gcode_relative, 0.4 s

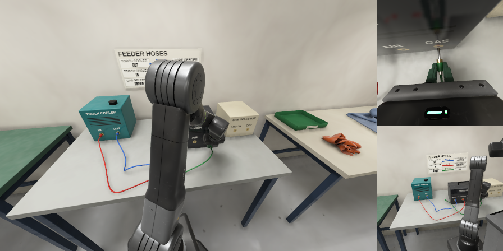R 392 -384 67, 38 -12 -92, -29 -96 0, 15. Base. Camera -87 -36 600, 77 -32 -55, -39 -92 0

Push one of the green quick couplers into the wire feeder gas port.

G91 G1 X9.6 Y-3.8 Z0.1 A0.0 B0.0 C0.0 S0.0
